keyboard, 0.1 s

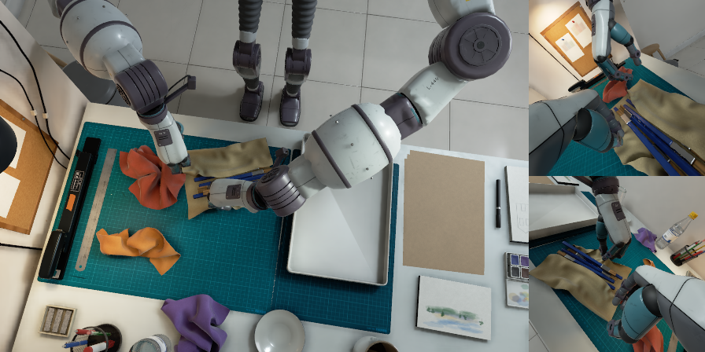R -210 959 370, -3 96 29, 17 29 -94, 31, tips 22 33 153, 30 84 154, 6 84 154. L -82 1004 236, -5 100 0, 100 5 -7, 0, tips 21 -52 154, 30 -64 155, 6 -64 154. Base. Camera 1038, 1 96 29, 100 -1 0

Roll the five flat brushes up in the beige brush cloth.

R> d5 f6 s4 x4 thumb 0 4 0 index 0 -2 0 middle 0 -2 -1
